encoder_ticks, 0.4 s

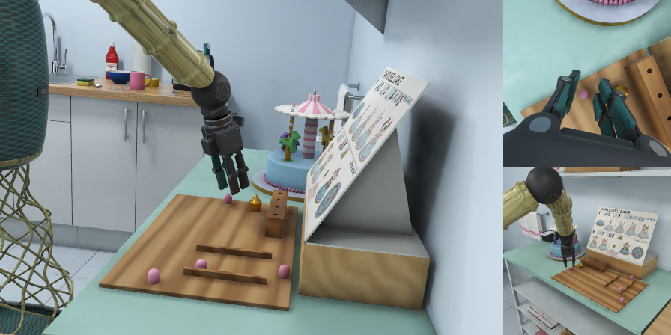R joints 131 39 28 109 -66 -32 1, 766 -237 901, 25 23 -94, 69 -73 0, 35. Torso joints 611. Base. Camera 852 -1409 1244, -4 97 -25, 100 6 8
3533,2488,2363,3284,1297,1688,2058,35,611,0,0,2048

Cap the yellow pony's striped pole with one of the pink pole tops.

3516,2477,2350,3282,1284,1716,2068,35,611,0,0,2048
